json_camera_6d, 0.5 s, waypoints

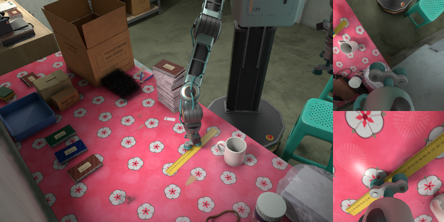R 111 144 1179, 8 72 69, 94 -28 18, 0. L 516 -127 908, 7 72 69, 99 1 -11, 40. Camera 947, -7 -72 -69
{"right": {"position": [0.111, 0.144, 1.179], "rotation": [-0.329, -0.639, 0.695, 0.941, -0.284, 0.185], "gripper": 0.000}, "left": {"position": [0.516, -0.127, 0.908], "rotation": [0.087, -0.696, 0.712, 0.994, 0.013, -0.108], "gripper": 0.040}}

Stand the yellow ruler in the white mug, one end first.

{"right": {"position": [0.113, 0.158, 1.192], "rotation": [-0.328, -0.637, 0.697, 0.942, -0.280, 0.188], "gripper": 0.000}, "left": {"position": [0.516, -0.127, 0.908], "rotation": [0.087, -0.696, 0.713, 0.994, 0.013, -0.108], "gripper": 0.040}}
